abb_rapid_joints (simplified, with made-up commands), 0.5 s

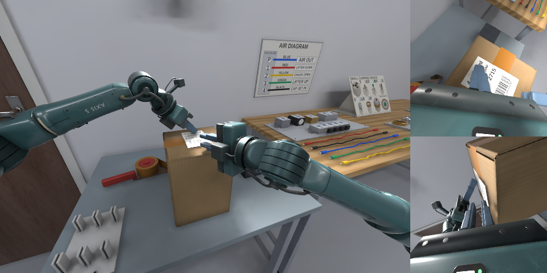R joints 72 25 -64 122 -149 55 145, 468 88 300, 64 74 -20, -20 -9 -98, 13. L joints 101 49 -81 98 -88 65 11, 565 150 285, 52 -44 -74, -65 -76 -1, 0. Torso joints 248. Base. Head 11 26. Camera 119 18 487, 88 18 -44, 20 -98 0
T_ROB_R: MoveAbsJ [72.0,24.7,-63.9,121.8,-149.4,54.9,144.6], v10, fine, tool0;
T_ROB_R: g_MoveTo 13.2;
T_ROB_L: MoveAbsJ [101.3,49.2,-80.6,98.0,-87.8,64.7,10.8], v10, fine, tool0;
T_ROB_L: g_MoveTo 0.0;
Set_torso [247.9];
Set_base [0.0,0.0,0.0];
Set_head [11.4,26.2];

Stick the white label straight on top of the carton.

T_ROB_R: MoveAbsJ [71.7,35.6,-61.5,129.2,-143.8,52.4,144.0], v150, fine, tool0;
T_ROB_L: MoveAbsJ [101.9,50.2,-80.9,103.7,-89.5,64.9,16.1], v50, fine, tool0;
Set_base [0.1,0.1,0.0];
